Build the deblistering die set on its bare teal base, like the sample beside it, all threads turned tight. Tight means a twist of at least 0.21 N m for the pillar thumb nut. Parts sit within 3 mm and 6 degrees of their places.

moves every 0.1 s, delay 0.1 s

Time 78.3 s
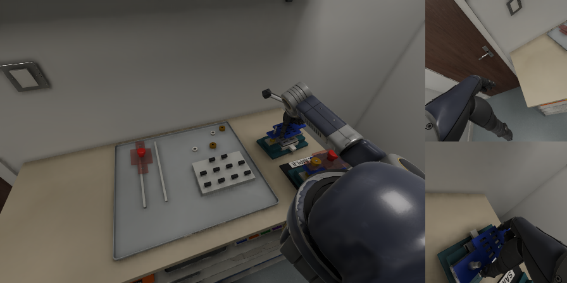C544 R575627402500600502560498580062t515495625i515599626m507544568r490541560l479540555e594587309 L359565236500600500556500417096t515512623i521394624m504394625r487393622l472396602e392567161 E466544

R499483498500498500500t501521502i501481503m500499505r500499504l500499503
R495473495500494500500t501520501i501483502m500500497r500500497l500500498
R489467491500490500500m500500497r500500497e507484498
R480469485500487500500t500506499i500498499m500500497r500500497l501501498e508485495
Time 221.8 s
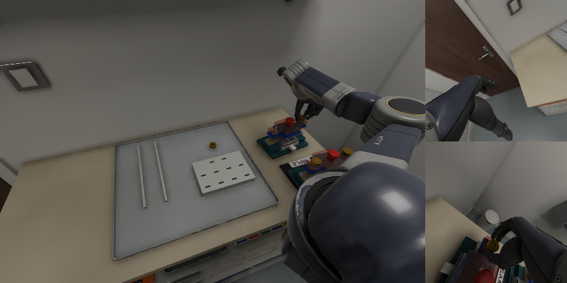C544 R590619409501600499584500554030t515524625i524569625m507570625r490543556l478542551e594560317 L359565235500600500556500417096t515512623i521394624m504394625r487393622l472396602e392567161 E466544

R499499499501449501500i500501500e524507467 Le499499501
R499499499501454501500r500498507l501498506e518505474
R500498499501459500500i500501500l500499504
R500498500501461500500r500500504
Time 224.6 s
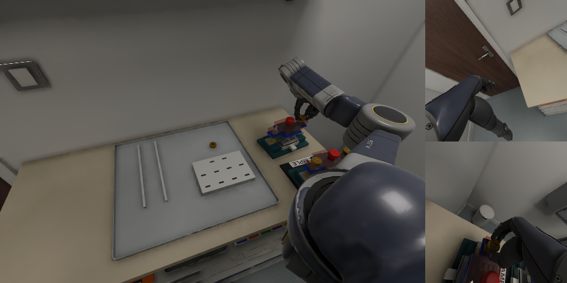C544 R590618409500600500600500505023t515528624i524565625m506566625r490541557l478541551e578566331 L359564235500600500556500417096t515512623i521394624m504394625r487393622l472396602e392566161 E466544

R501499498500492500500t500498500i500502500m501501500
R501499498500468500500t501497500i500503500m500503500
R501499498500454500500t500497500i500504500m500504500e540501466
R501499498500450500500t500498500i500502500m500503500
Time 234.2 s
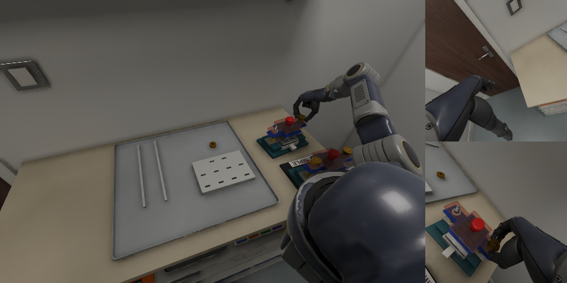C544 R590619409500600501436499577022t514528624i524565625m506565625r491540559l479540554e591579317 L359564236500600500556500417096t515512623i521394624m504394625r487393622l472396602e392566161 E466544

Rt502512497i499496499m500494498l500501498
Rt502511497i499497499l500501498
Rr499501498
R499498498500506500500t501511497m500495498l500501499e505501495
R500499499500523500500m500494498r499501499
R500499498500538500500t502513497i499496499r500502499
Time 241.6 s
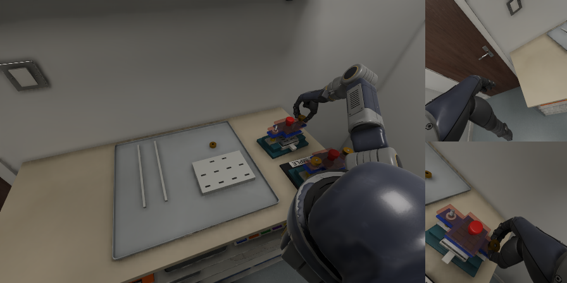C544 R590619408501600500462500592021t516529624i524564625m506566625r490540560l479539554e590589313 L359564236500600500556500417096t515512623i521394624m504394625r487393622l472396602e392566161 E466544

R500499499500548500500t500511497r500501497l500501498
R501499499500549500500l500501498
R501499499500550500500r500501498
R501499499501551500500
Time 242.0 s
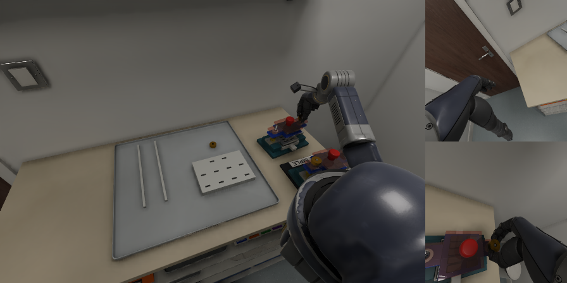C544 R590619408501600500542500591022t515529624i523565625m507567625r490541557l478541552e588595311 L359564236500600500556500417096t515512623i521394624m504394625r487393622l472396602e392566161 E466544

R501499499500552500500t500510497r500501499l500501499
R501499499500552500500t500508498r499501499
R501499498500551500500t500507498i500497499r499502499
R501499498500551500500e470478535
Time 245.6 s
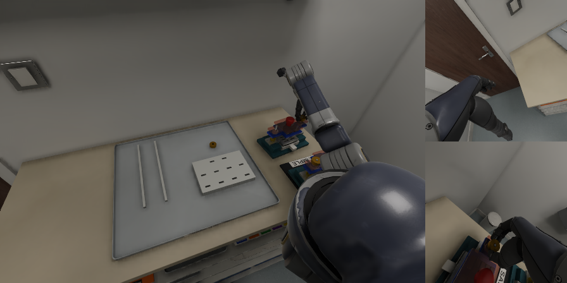C544 R590619409500600500597500526022t515528624i524564625m507566625r490541557l478541552e576589326 L359564235500600500556500417096t515512623i521394624m504394625r487393622l472396602e392566161 E466544

R500499498499532500500t500504499i500499499m500498499l501500500
R500499498499510500500t500499500i500501500m500501500r500499501l500499501
R500499498500484500500t500498500i500502500m500502500r500499501e514508489
R501499498500463500500t500497500i500503500m500503500
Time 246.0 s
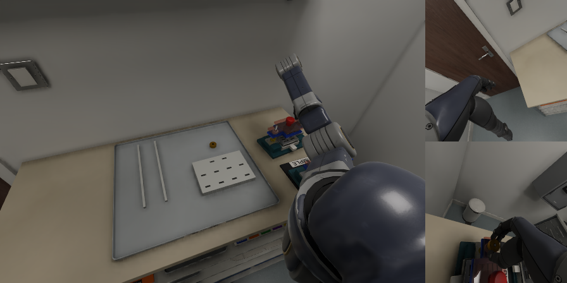C544 R590619408501600499599499515026t516526624i524566625m507568625r490541558l478541552e572586330 L359564235500600500556500417096t515512623i521394624m504394625r487393622l472396602e393566160 E466544

R501499497500452501500t500497500i500504500m500504500
R500499498500449501500i500503500m500503500e530519465
R499500500501449500500t500498500m500501500r500500502l501500502
R499500500501449500500r500498503l500500503
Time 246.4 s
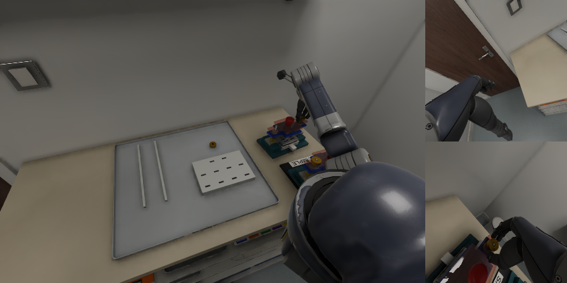C544 R590619408501600499569500572031t515524624i524570625m507571625r490540558l478541552e584594316 L359564235500600500556500417096t515512623i521394624m504394625r487393622l472396602e392566161 E466544

R500499500501448501500r500500505l500499503e517504477
R501498499501448501500i500501500r500500504l501498503
R501498499501450501500r500500503l501498503
R501499500501451501500r500500502l501499503
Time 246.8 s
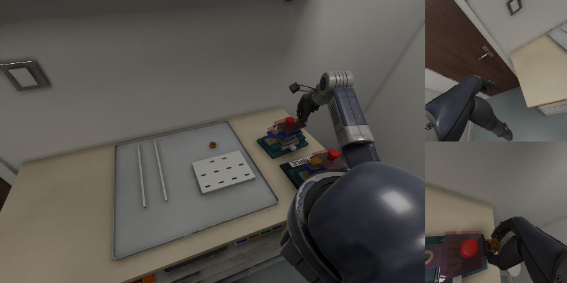C544 R590619408501600499499501600032t515523624i524570625m507571625r490540563l479539556e590594310 L359564236500600500556500417096t515512623i521394624m504394625r487393622l472396602e392566161 E466544

R501499500501453500500r500500502
R500499500501456500500
R500499500501464500500t500505500i500495500m500495500r500501502l500501502
R500498499501480500500
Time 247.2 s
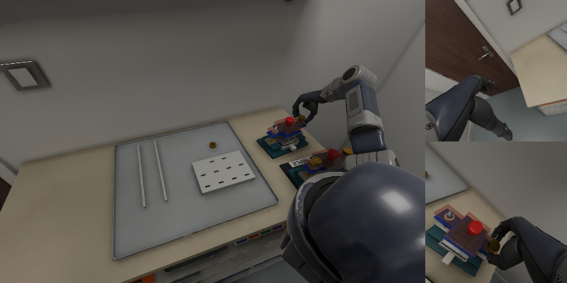C544 R590619409500600501437499578029t516525624i524568625m507568625r490540566l479539559e588585318 L359564236500600500556500417096t515512623i521394624m504394625r487393622l472396602e392566161 E466544

Rm500495500
Rt500503499i499499500m500499499
Rt501513496i499495498m499494497r500500498l500500498
Rt502522493i498490497m499489495r500500497
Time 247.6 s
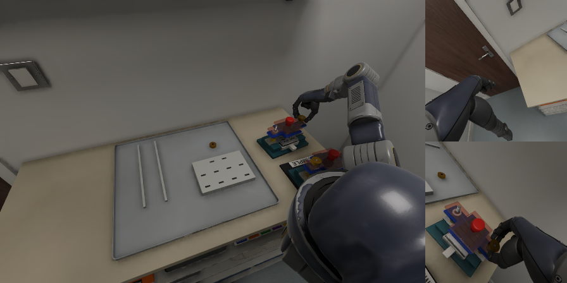C544 R590619408500600501436499577024t516528624i524566625m506567625r490541566l479539560e587584319 L359564235500600500556500417096t515512623i521394624m504394625r487393622l472396602e392566161 E466544

Rt502522493i499490497l501500497
R500499499t501517495i499492498m500490497r500500497l501501497
Rt501515495i499493498m500491497r499500497
Rt501514496i499494498m500492497l500500498
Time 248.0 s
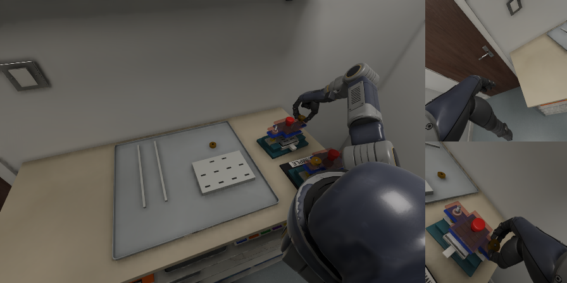C544 R590619408500600501436499577022t516529624i524565625m506566625r490541562l479540556e587584319 L359564235500600500556500417096t515512623i521394624m504394625r487393622l472396602e392566161 E466544

Rt500513496m500492497r500500497l500500498
Ri499495499l500500498
Rt500513497m500493498r500501497l500501498
Rr500501497l500501498
hold
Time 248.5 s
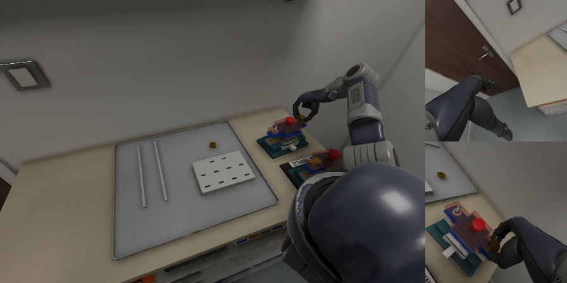C544 R590619408500600501436499577022t515529624i524565625m506566625r490541558l478541553e587584319 L359564236500600500556500417096t515512623i521394624m504394625r487393622l472396602e392566161 E466544

R501500499t500512497r500501498l500501498
R501500499500502500500t500510497i499496499m500494498
R501500499500515500500t500509498r499501499
R501500499500532500500r499501499e510522477
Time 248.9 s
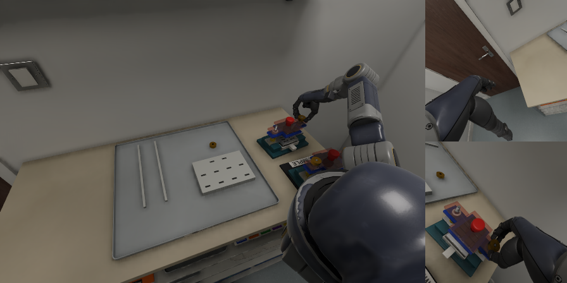C544 R590619408500600501443500582022t515528624i524565625m506566625r490542556l478542551e588586317 L359564236500600500556500417096t515512623i521394624m504394625r487393622l472396602e392566161 E466544

R501500499500543500500
R501500499500547500500t500511497
R501500499500549501500t501513496i499494498m500493497
R501500499500550501500e496505501
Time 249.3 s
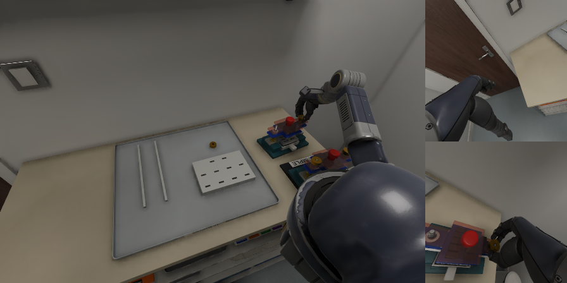C544 R590619409501600500507500600022t515529624i524566625m506566625r490543556l478542551e590594310 L359564236500600500556500417096t515512623i521394624m504394625r487393622l472396602e392566161 E466544

R501500499500551500500m500492497
R501500499500551500500t501514496i499493498m500491497
R501500499500551500500t500513496e481491527
R501499499500551500500t500516496i499492498m500490497
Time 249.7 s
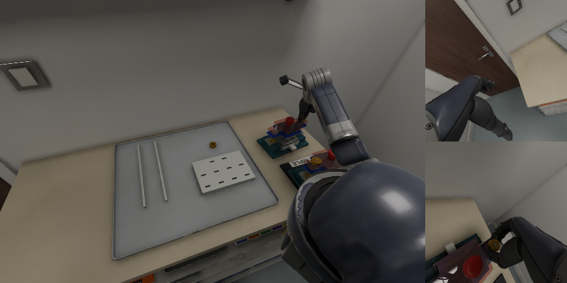C544 R590619409500600500574500567022t515529624i524566625m506566625r490543556l478542551e584593317 L359564235500600500556500417096t515512623i521394624m504394625r487393622l472396602e392566161 E466544

R501499499500551500500t500514496m500491497
R501500498500551500500t500511497i499495499m500493498
R501499498500542500500t500506499i499497500m500496499
R501499498500522500500t500501500i499500500m499500500
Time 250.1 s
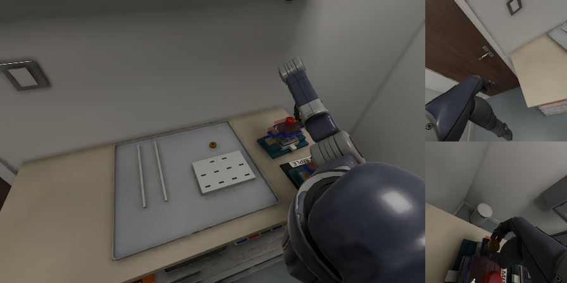C544 R590619408500600500600500502023t515528624i524565625m507566625r490543556l478542551e571585331 L359564235500600500556500417096t515512623i521394624m504394625r487393622l472396602e393566160 E466544

R501500498500497500500t500499500i500502500m500501500e505499498
R501500498500472500500t500498500i500503500m500503500e525514480
R501500498500456500500i500503500m500503500
R500500498500450500500i500501500
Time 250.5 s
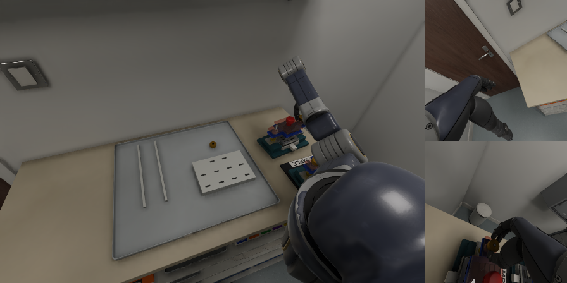C544 R590619408501600500595499532028t516525624i524568625m507569625r490543556l478542551e578589325 L359564235500600500556500417096t515512623i521394624m504394625r487393622l472396602e393566161 E466544

R500500499500448501500t500500499e528516465
R500499500500447501500t500499500r500500501
R500499499501447500500t500498500i500501500r500497503l500500503
R499499499501448500500
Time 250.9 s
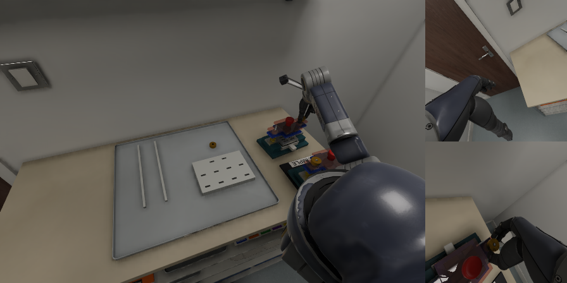C544 R590620408501600499546501589030t515525624i524569625m506570625r490542557l478542551e588595312 L359564236500600500556500417096t515512623i521394624m504394625r487393622l472396602e392566161 E466544

R500498499501449501500r500499506l501498505e511496489
R500497500501449501500i500501500r500500504l500499502
R501498500502451501500m500501500r500500503l501497504
R500498500502454501500r500500502
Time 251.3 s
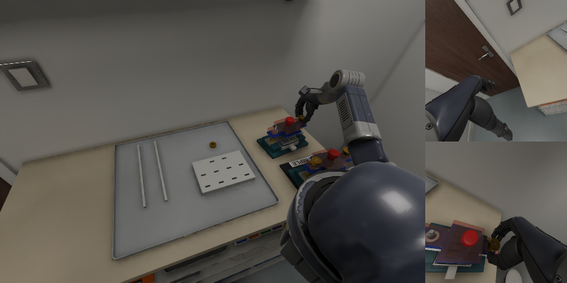C544 R590620408501600499473501596031t515524624i524570625m506570625r490540562l478540556e590591312 L359564236500600500556500417096t515512623i521394624m504394625r487393622l472396602e392566161 E466544

R500498499501458500500t500502500i500498500m500497500r500500504l501499504
R500498499501472500500t500505500i500496500m500495500
R500499499501489500500i500496500m500495500
R501500498t500501500i499500500m500499500
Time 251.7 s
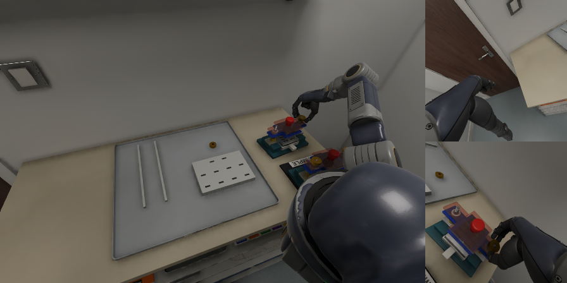C544 R590619408500600501436500577025t516526624i524567625m506567626r490540566l479539560e588584319 L359564236500600500556500417096t515512623i521394624m504394625r487393622l472396602e392566161 E466544

R501500498500501500500t500509498i499497499m500496498r500500499l500500499
R501500499500515500500t501516495i499494498m500492496r500500497l501500497
R501500499500533500500t501517495i499492498m500491496e511522477
R500499499500543500500t502517495i499491498m499491497r500500497
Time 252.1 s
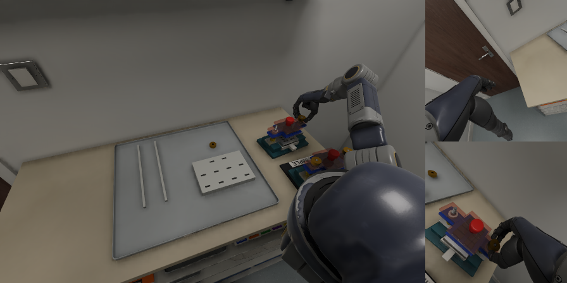C544 R590619408500600500464500593022t515529624i524566625m507566625r490540563l479539557e590588314 L359564235500600500556500417096t515512623i521394624m504394625r487393622l472396602e392566161 E466544

R499499499500546500500t502517495m499490497r500500497l501500497e497525486
R500499499500549500500t503521493i499489497m499489496
R500499499500551500500m500489496r500500497
R500499499500551500500r500501497l500500498
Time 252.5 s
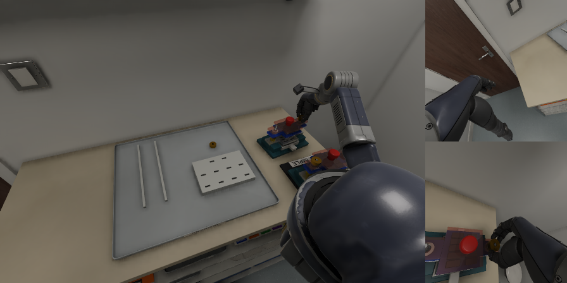C544 R590619408501600500535500594021t515530624i524566625m506565625r490540560l479539555e588596311 L359564236500600500556500417096t515512623i521394624m504394625r487393622l472396602e392566161 E466544

R500499499500551500500t503519494l500500498e486496519
R500499499500551500500t503517495i498490498m500491497r500501497l500501498
R501499499500551500500t502516496i498491498r500501498
R501499499500551500500t502515496i498492498m500493498l500501499e473479535
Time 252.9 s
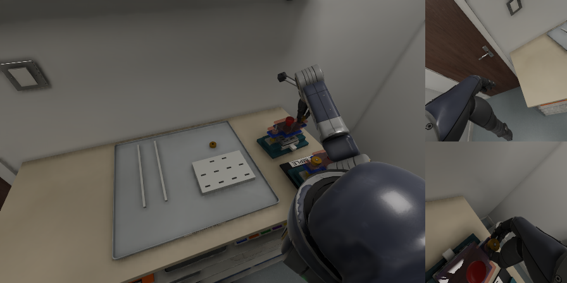C544 R590619408500600500585500552021t515529624i524565625m506564625r490541557l479540552e580594321 L359564235500600500556500417096t515512623i521394624m504394625r487393622l472396602e392566161 E466544

R501500499500551500500t502513496i498493498m500494498r500501499l500501499
R501499499500542500500t501508498i499496499m500497499
R500499499499522500500t500501500i501500500m500499500r500499500l500500501
R500499498500497500500t500499500i501501500m500501500l500499501
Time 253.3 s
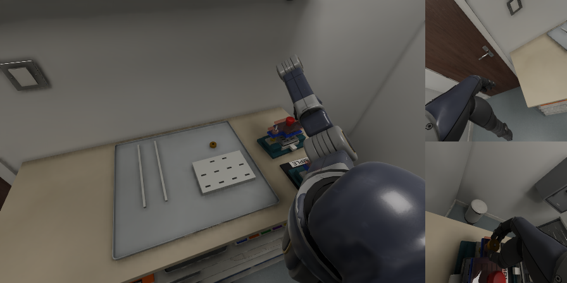C544 R590619408500600499600500497023t515528624i524566625m506565625r490541557l478541552e569584332 L359564235500600500556500417096t515512623i521394624m504394625r487393622l472396602e393566160 E466544

R501499498500472500500t500498500i500503500m500503500
R501500499500456500500t500497500i500504500m500504500e531523469
R500500499500450500500t500497500m500504500
R500500499500449500500i500502500
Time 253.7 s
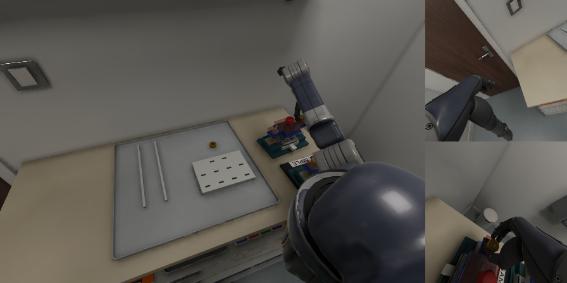C544 R590619408501600499586500550030t515525624i524570625m506569625r490540557l478540553e580593321 L359564235500600500556500417096t515512623i521394624m504394625r487393622l472396602e392566161 E466544

R500500499500449500500r500500502l501500501e523512470
R500499499501449501500l501499504
R500499499501449501500r500501505l501499503
R501499499501450501500m500501500r500500504
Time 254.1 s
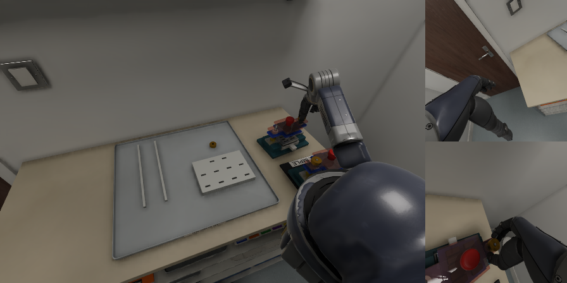C544 R590619408501600500527500596032t515524624i524570625m506570625r490540560l479539555e588597311 L359564236500600500556500417096t515512623i521394624m504394625r487393622l472396602e392566161 E466544

R501499500500451501500l500500502
R501499500500452501500r500500502
R500499500501454500500r500500502l500500502
R500499499501457500500t500502500i499497500m500497500r500500503l500500503
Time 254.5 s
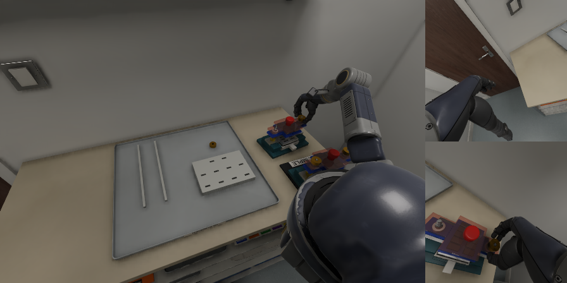C544 R590619409500600500450500587032t515523624i524570625m506571625r490540564l479539558e588590315 L359564236500600500556500417096t515512623i521394624m504394625r487393622l472396602e392566161 E466544

R500499499501471500500t500505500i499495500m500495500
Rm500495500
Rt500502500i500499500m500499500
Rt500510497i500496498m500497498r500500499l500500499
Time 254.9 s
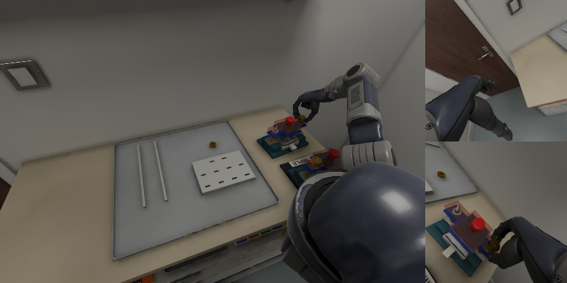C544 R590619409500600501436500577026t515526625i523567625m506567625r490540566l478539560e586584320 L359564235500600500556500417096t515512623i521394624m504394625r487393622l472396602e392566161 E466544

Rt501518494i499492497m500493496r500500497l501500497
R500499499t502521493i499490497m499490496
Rt502522492i498489497m499489496r500500497l501501497
Rt503524492i498488497m499489496r500500497l501501497
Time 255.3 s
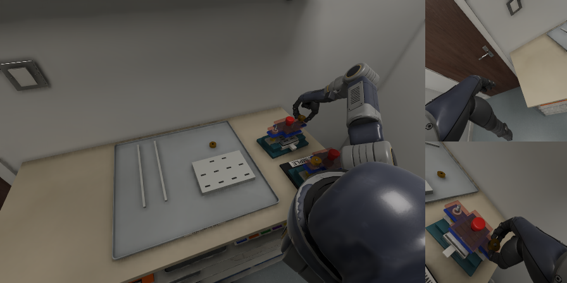C544 R590619408500600500436500577021t515529623i524566625m506565624r491540563l479539557e586585319 L359564235500600500556500417096t515512623i521394624m504394625r487393622l472396602e392566161 E466544

Rt503525491i498487496m500488496
Rt503524492m500489496r499500497l500500498
Rt503522493i499489497m500491497r499500497l500500498
R499498499t502519494i499490497m500492497l500500498
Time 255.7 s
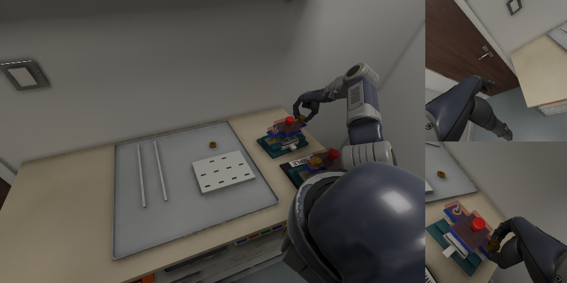C544 R590619408500600501436500577021t515529624i523565625m506565624r490540559l479540554e586585319 L359564235500600500556500417096t515512623i521394624m504394625r487393622l472396602e392566161 E466544

Rt502517495i499491498m500493498r500501498l500501498
Rt502515496i499492498m500494498r500501498
Rt502513496i499493498m500495498l500501499
Rt502512497i499494498r500501499l500501499
R500498499500507500500t502511498i499495499m500496499e505502494
R500498499500524500500t501512497r500502499
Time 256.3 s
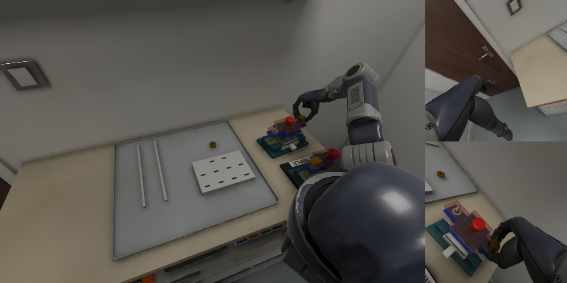C544 R590619408500600500437500578022t515528624i523565625m506565625r490541557l478541551e587585318 L359564235500600500556500417096t515512623i521394624m504394625r487393622l472396602e392566161 E466544

R500498498500538500500
R500499498500545500500m500496498
R500499499500548500500t502510497
R500499499501550500500m500496498
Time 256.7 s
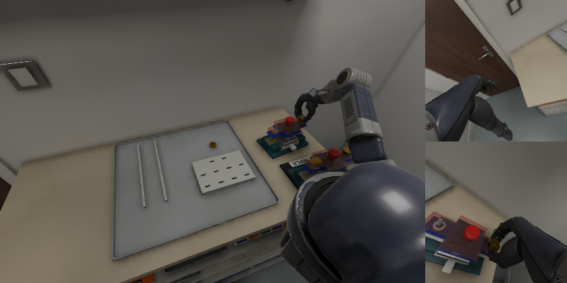C544 R590619408501600500498500600022t515528624i523566625m506566625r490543556l478542551e589595310 L359564236500600500556500417096t515512623i521394624m504394625r487393622l472396602e392566161 E466544

R500499499501551500500
R500498499500551501500t502511497i499494498m500495498e489497516
R500498500500551501500t502513497i499493498m500494498
R501498499500551500500t502514497i499492498m500493498
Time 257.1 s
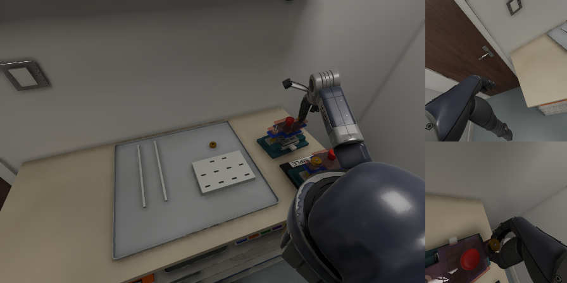C544 R590619408500600500567500574022t515528624i523565625m506566625r490543556l478542551e584595315 L359564236500600500556500417096t515512623i521394624m504394625r487393622l472396602e392566161 E466544

R501498499500551499500t502516496i499491498m500492498e475481534
R501498499499551500500
R501498499500549500500t502512497i499493498m500494498
R500498499500532500500t501505499i500498499m500498499
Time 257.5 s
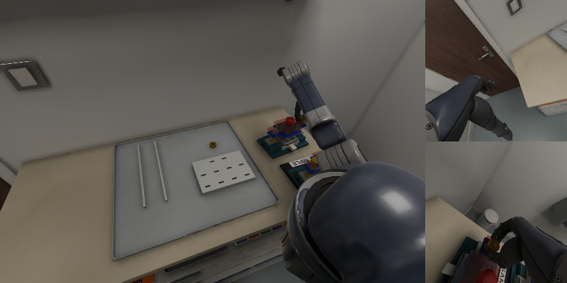C544 R590619409500600500599500517022t515528624i524565625m507565625r490543556l478542551e572586330 L359564235500600500556500417096t515512623i521394624m504394625r487393622l472396602e392566161 E466544

R500498498500510500500t500499500i500501500m500501500
R501498498500484500500t500498500i500502500m500502500
R501499498500463500500t500497500i500503500m500503500e528520474
R500500498500453500500t500497500i500504500m500504500
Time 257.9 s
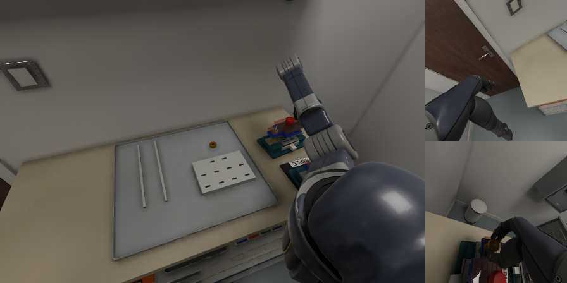C544 R590619408500600499599500516026t515526625i524567625m507567625r490543556l478542551e576589326 L359564235500600500556500417096t515512623i521394624m504394625r487393622l472396602e393566160 E466544

R500500499500450500500
R500500500500449500500r500499502l500499501e525514468
R500500499500449500500r500497503l501497503
R500500499500449501500r500498506l501498505
